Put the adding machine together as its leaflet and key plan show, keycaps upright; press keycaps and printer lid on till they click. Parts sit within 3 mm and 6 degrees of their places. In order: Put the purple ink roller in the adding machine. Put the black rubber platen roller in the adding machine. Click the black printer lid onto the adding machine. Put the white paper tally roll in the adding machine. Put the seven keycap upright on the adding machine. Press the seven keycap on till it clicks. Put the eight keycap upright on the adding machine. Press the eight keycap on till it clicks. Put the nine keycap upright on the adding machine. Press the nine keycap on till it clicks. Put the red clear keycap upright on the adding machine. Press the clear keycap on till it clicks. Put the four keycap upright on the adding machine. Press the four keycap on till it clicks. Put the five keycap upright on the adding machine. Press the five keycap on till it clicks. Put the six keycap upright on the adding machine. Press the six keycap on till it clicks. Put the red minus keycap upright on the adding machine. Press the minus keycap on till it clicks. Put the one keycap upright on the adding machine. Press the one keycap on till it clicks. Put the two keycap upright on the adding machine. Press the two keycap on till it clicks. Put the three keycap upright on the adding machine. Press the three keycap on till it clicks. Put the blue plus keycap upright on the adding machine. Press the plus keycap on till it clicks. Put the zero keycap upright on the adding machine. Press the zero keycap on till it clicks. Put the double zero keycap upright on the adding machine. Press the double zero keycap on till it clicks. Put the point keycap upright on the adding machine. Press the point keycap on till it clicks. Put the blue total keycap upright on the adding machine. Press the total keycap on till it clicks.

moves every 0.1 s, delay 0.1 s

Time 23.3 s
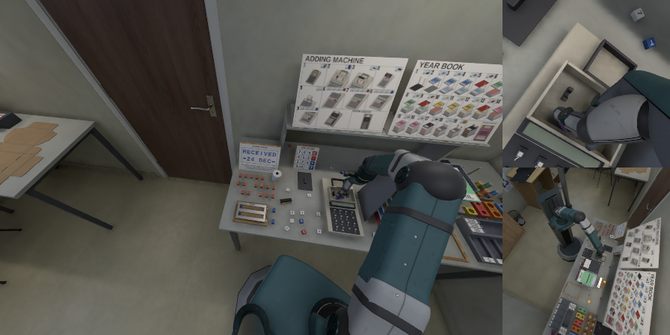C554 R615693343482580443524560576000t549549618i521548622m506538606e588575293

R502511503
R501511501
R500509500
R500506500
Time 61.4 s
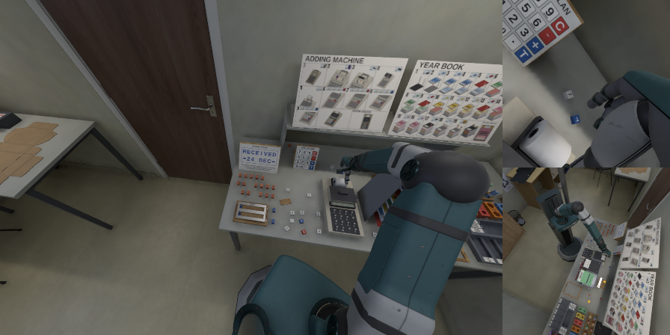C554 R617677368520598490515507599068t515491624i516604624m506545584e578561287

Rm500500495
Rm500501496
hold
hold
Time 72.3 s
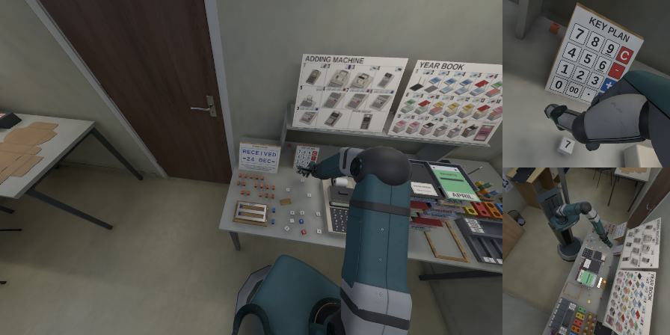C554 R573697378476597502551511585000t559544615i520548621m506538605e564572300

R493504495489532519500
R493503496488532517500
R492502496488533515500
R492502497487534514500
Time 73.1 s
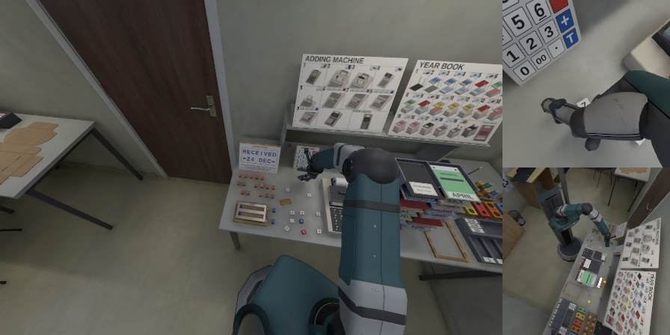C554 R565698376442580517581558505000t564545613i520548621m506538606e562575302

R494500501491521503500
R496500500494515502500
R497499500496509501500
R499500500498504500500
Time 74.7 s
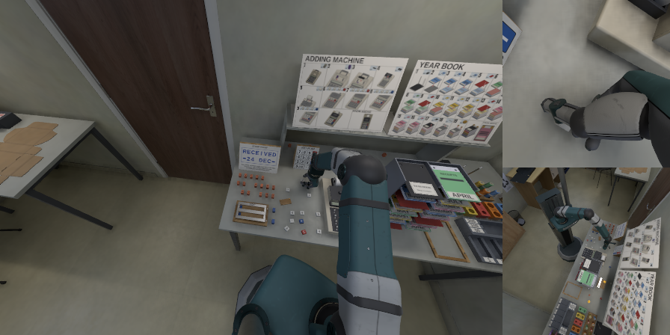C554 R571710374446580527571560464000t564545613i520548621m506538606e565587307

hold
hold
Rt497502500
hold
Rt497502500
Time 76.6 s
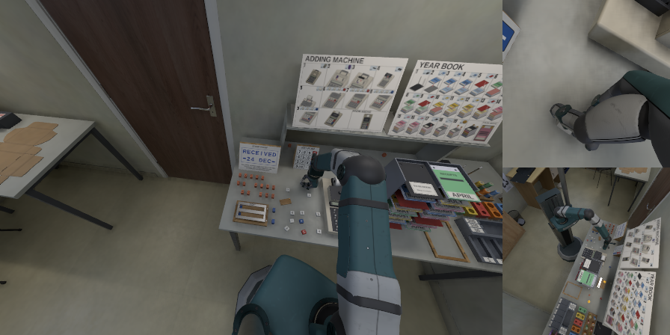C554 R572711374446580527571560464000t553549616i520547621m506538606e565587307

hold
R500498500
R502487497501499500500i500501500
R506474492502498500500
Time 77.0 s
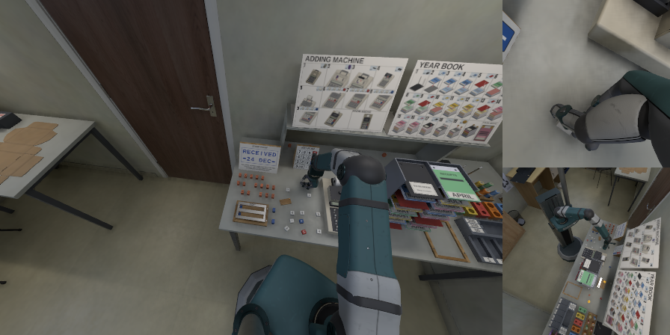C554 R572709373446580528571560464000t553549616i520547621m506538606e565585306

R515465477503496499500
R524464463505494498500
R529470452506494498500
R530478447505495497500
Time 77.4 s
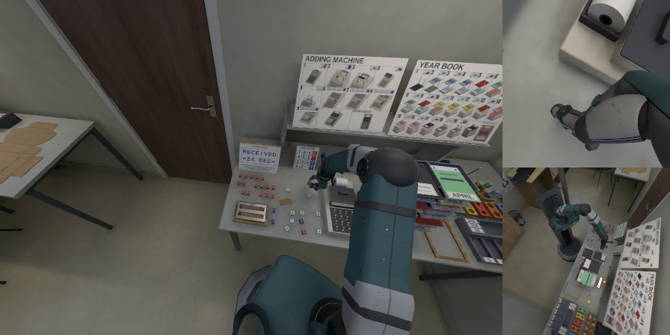C554 R580695360446579530575561473000t553549616i520548621m506538606e569567296

R530485444505497497500
R531489444505497496500
R531495445504497496500
R530502448503496495500
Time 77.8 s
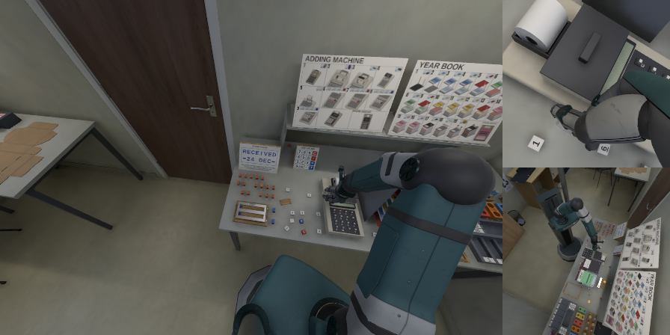C554 R592690337449580533579558481000t553549616i520548621m506538606e576556283

R526512459503495495500
R520518472503494495500
R512519485501495497500
R506516493
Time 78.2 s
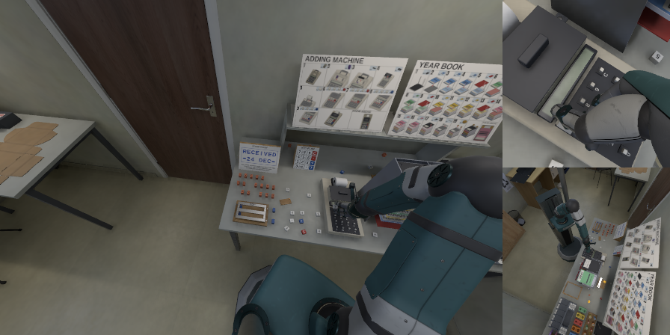C554 R600696324452582532584553489000t553549616i520548621m506538606e582557280

R503509498500499499500
hold
hold
hold
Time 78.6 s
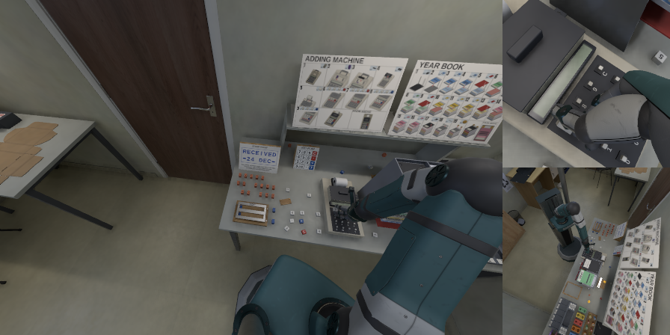C554 R601699324452582532584553490000t553549616i520548621m506538606e584558281

R501500499500498499500
R501501499499495499500
R501502500499496499500
R500502500
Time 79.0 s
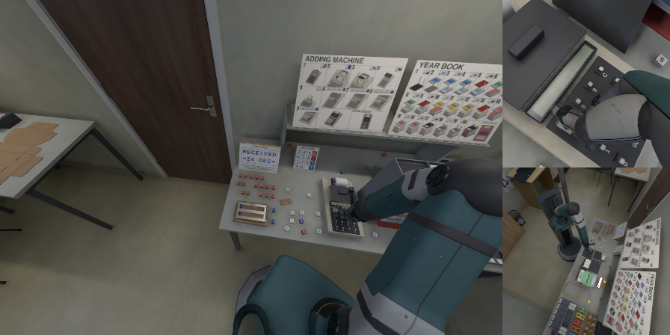C554 R601699324452583529585552494000t553549616i520548621m506538606e584559281

R500502501
hold
R501501501
R501501501
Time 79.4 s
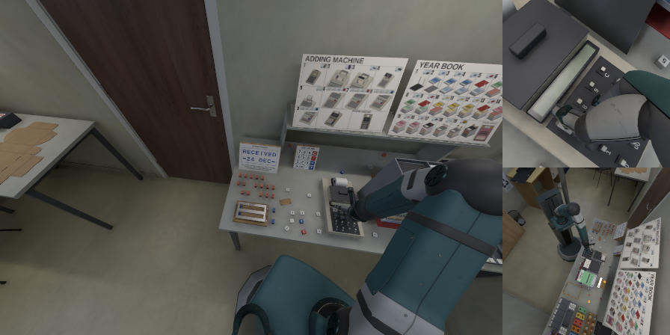C554 R601700324452583529585552494000t553549616i520548621m506538606e584559282

hold
R500501500
hold
hold
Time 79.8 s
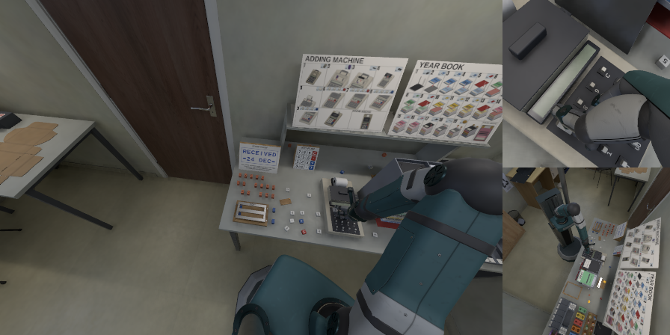C554 R601700324452583529585552494000t553549616i520548621m506538606e585560282

R500500499
hold
Rt502496501i500499500
R500500500500500500500
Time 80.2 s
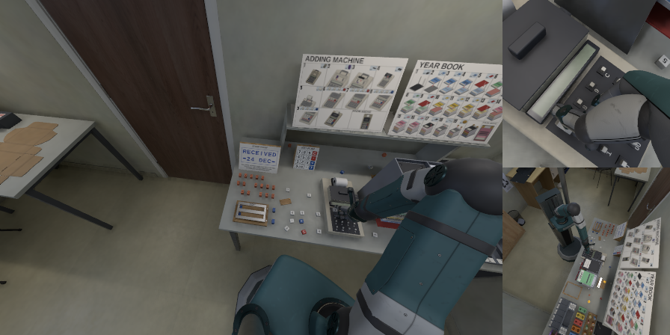C554 R601700324452583529585552494000t553549616i520548621m506538606e585560282

hold
Rt502496501
hold
hold
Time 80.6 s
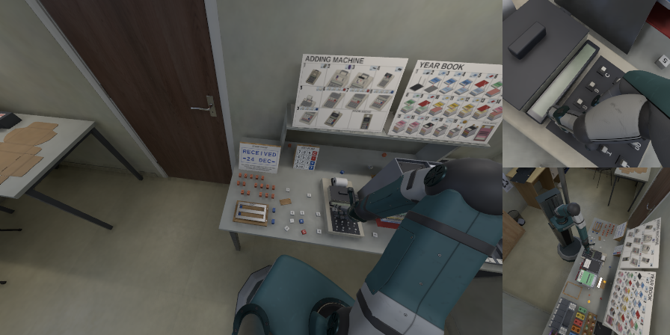C554 R601700324452583529585552494000t556544617i520547621m506538606e585560282

hold
Rt500501500
hold
Rt500501500
hold
Rt500499500
hold
R500498500t507501496
R500491500502500499500
R500484501503500498500t507501497
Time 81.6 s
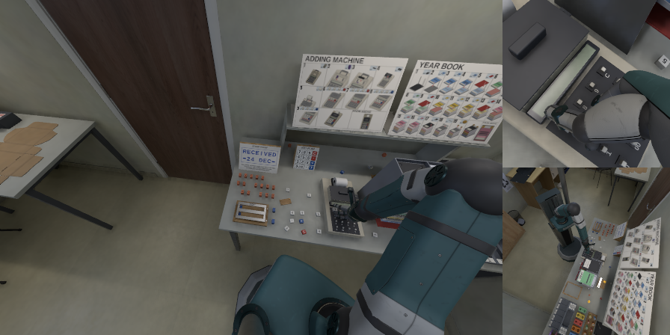C554 R601699324452583530586551494000t561544614i520547621m506538606e584558281

R501484506506499496500
R503490511507499495500
R503500510505499497500
R501507506502500499500
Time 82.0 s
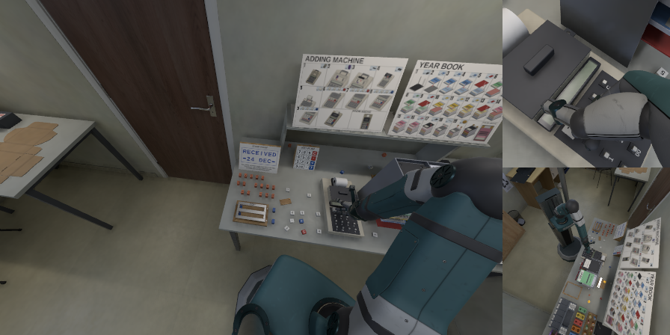C554 R602695327456583536588547499000t564544614i520547621m506538606e583556280

R500509502
R500509500
R500508500
R500507500i501503501
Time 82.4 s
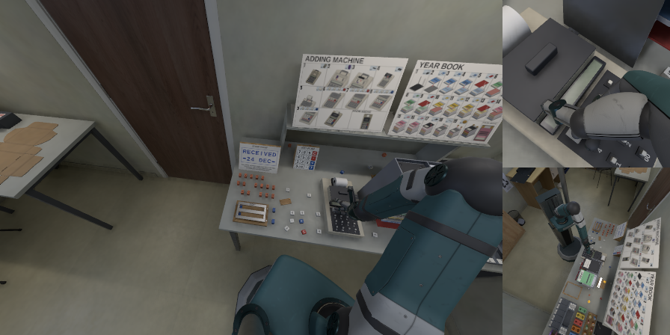C554 R602698328457582536588547499000t564544614i520544620m506538606e583558282

R500508500i502507503
R499508499i503512505
Ri504518508
Ri502518508
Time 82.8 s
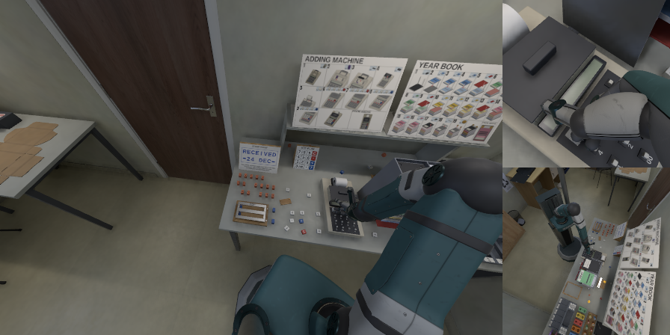C554 R603699328457582537588547500000t564544614i520541617m506538606e584560283

Ri501519508
R499507500i499519508
R498505500i498519508
R496494499499498500500
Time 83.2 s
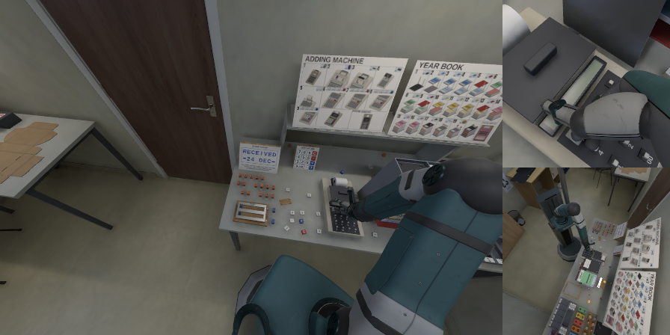C554 R603698329457582537589546500000t564544614i520542618m506538606e584560283

R493482499499494499500
R483473501498483495500i502519506
R471469503497472492500i504504501
R462473504497465490500i502491497
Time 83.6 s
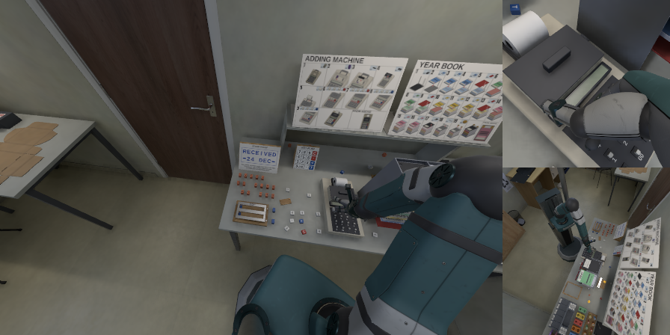C554 R596689328455586525589541519000t564544614i521563626m506538606e577552277

R460480505498465490500i500486496
R461485504498466490500i499489496
R463487504498468491500i499494498
R467490503498472492500
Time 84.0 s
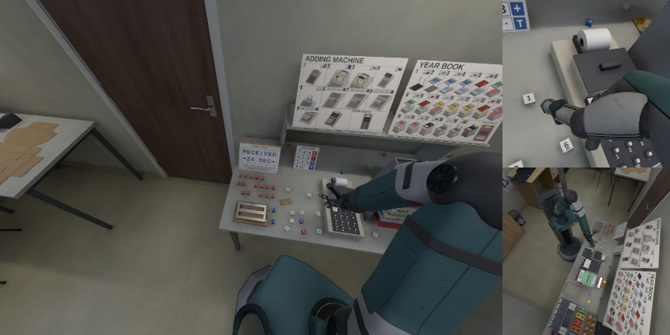C554 R582682329462592501575530559000t564544614i521549622m506538606e568546274

R474493502499479494500
R484496501499488497500
hold
hold
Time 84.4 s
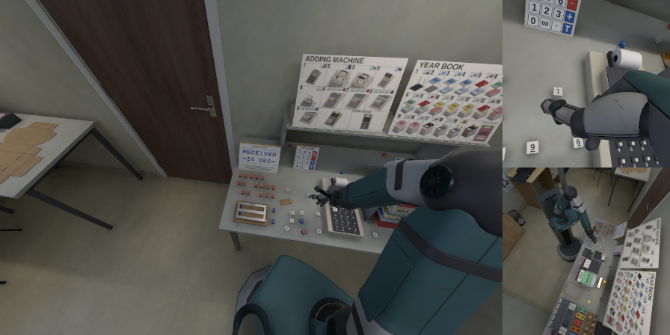C554 R575680329468594493563527572000t564544614i520548622m506538606e564544273

hold
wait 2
B501500502
B505500509
B511500521
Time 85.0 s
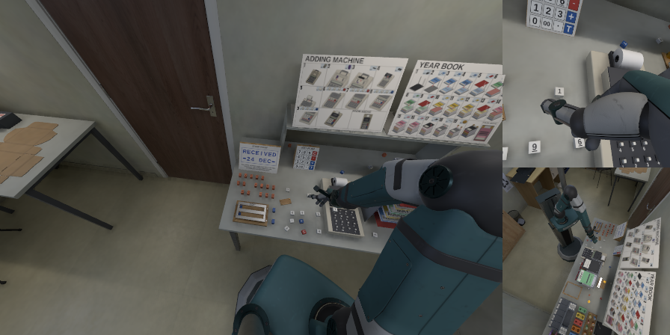C554 R575680329468594493564527572000t564544614i520548622m506538606e564544273

B518501532
R500501501 B524501543
B529501551
R499500500 B533502559
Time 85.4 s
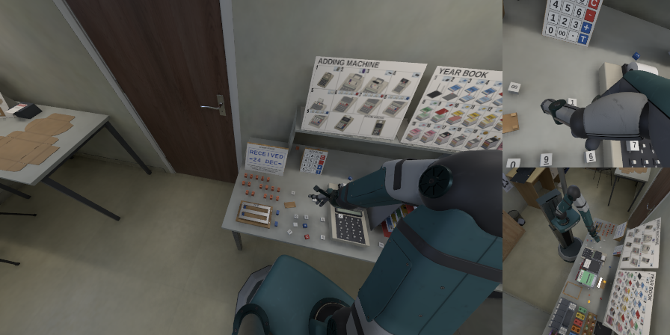C554 R575680329468594493564527572000t564544614i520548622m506538606e564544275

R499500500500499500500 B537502568
B540503574
B543503578
B545503581
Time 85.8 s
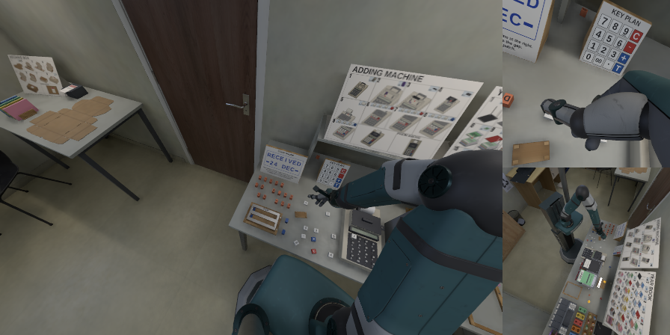C554 R575680329468594492563527573000t564544614i520548622m506538606e564544273

B546504582
B546504584
B545504581
B544503577
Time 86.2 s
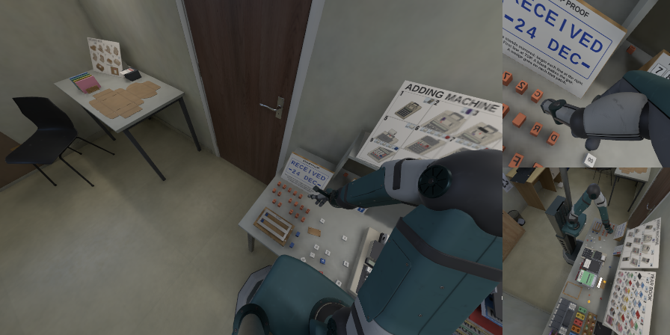C554 R575680329468594492563527573000t564544614i520548622m506538606e564544275

B542503573
B538503568
B534502562
B529502552
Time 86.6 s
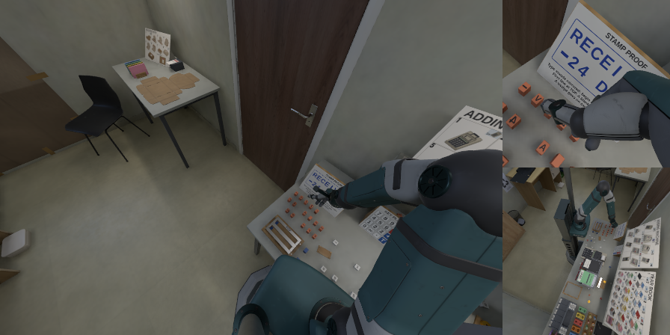C554 R574680329468594492563527573000t564544614i520548622m506538606e563544274

B524502543
B519501534
R500499500 B513501522
B507501512
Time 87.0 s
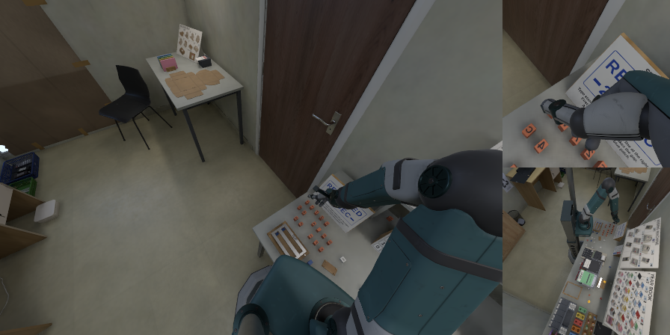C554 R575680329468594492563527573000t564544614i520548622m506538606e564544272

R501499499
hold
hold
hold
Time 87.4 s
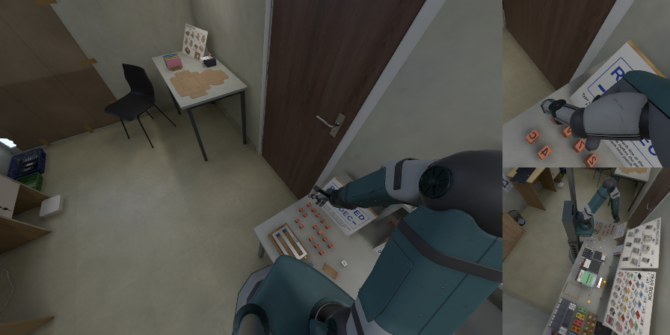C554 R575680329468594492563527572000t564544614i520548622m506538606e564544273

R502500499500500500500t498500501i500501500m500499497 B500500500
R510499491500500499500t473489510i496520504m500504472
R521498482500500497500t456477511i496524504m500506469
R533496471500501495500m500507476
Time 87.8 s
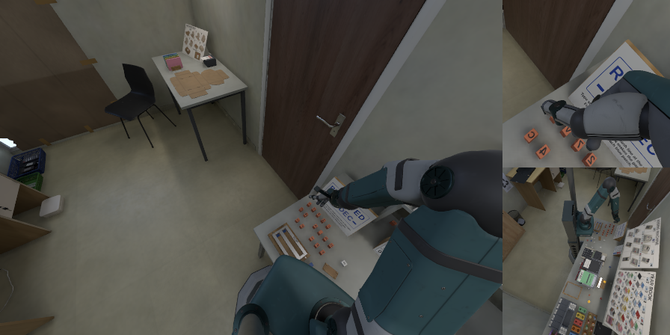C554 R578680326469595492564527572000t552539620i519557624m506537589e566543270

R541496463499501494500i497509500
R545496459499502493500t491495500m500501499
R548496458498502493500t493499500i499501500
R547496456498504493500
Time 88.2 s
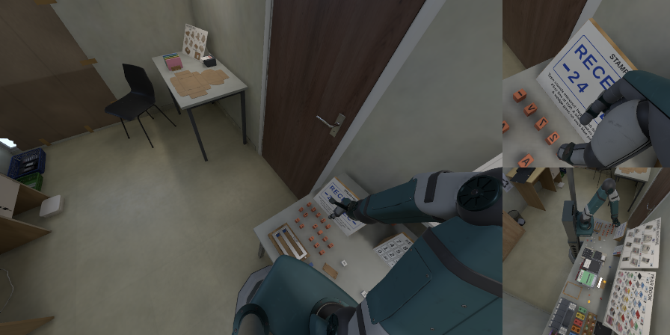C554 R593678312477597492567521571020t520522625i515571625m506543574e571540262

R546497454498506494500
R545497452498507494500
R545498450497508494500
R545498450497509495500
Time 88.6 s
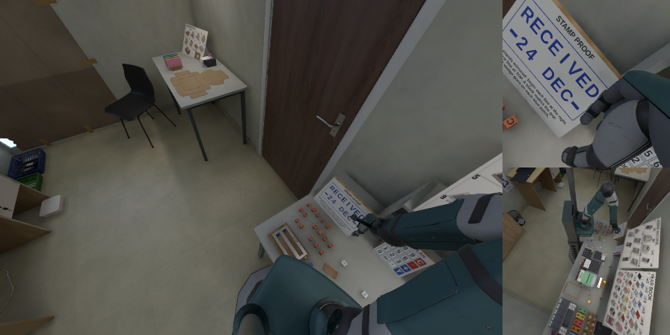C554 R611677294485598491575517564021t515522625i515572626m506544574e577539253

R544498449497509495500
R543498449496509495500
R543499448496509495500
R543499448496509495500
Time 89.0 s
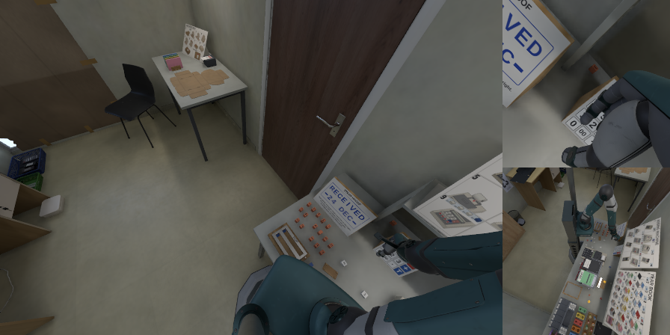C554 R627676275489599489583515553021t515522625i515572626m506544574e582539245

R543499448495508495500
R543498448495507496500
R542499448495507496500
R542500448495506496500
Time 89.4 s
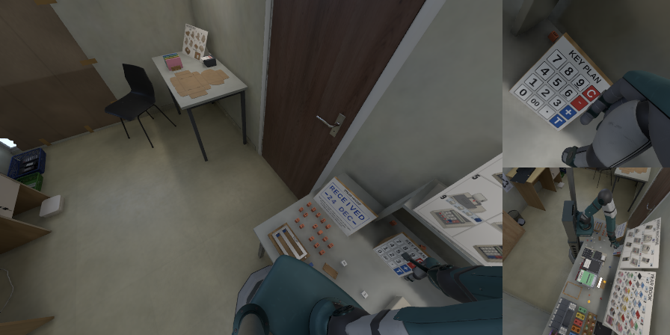C554 R644676255493598484590513543021t515522625i515572626m506544574e588540237

R542500448494505496500
R542501449494503496500
R542502450493502496500
R542504451493500496500
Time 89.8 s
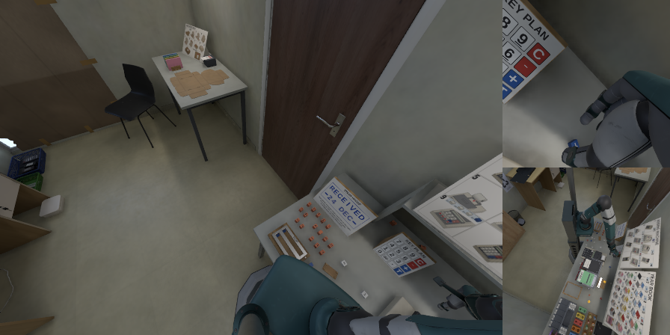C554 R659676237496597478592512536021t515522625i515572626m506544574e594543232

R542506452492498495500
R543510455490495494500
R543516459488492493500
R543526466485488491500
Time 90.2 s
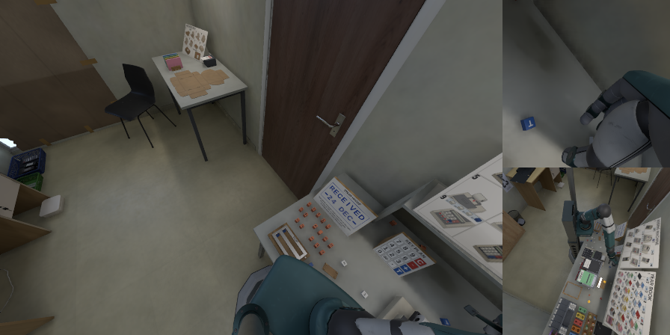C554 R678679216504594465592510539021t515522625i515572626m506544574e606552223

R541534473483484489500
R540537477481483488500
R537535480481484489500
R531529484484487491500
